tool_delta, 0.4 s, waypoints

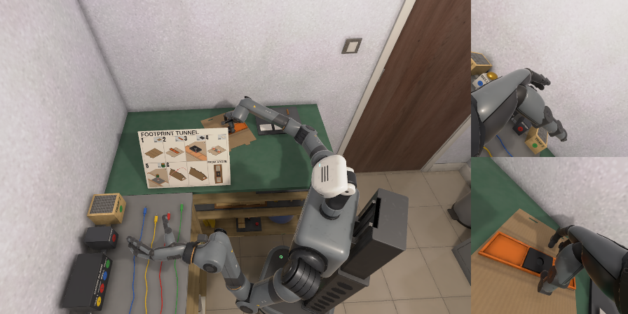R -54 1137 1114, -6 100 4, -30 -5 95, 35, tips 17 11 112, 27 81 113, 6 44 74, -13 40 66. L -287 801 341, -65 -5 76, 76 5 65, 96, tips 17 13 122, 29 -106 123, 6 -107 125, -18 -107 121. Base. Camera 2026, -1 79 61, 100 2 0

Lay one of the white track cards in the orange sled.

R414479462501500513501t500500500i500500500m500500499r500500499 L500500500 B500500500
